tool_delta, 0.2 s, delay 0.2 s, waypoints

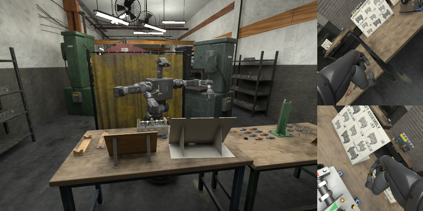R -29 375 1103, 0 100 -1, 58 0 -81, 2, tips 18 34 106, 18 58 108, 6 44 63, -10 43 56, -22 42 51. L 536 386 1595, -1 100 -7, 11 7 99, 12, tips 17 -28 107, 18 -66 108, 6 -43 74, -10 -40 66, -22 -39 60. Base. Camera 590, 0 26 97, 100 1 0

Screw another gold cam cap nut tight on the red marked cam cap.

R612469536500501495498t501504497i501495497m500500500r500500500l500500500 L499500500500500500501t500500500i500500500m500499499l500500500 B500500500
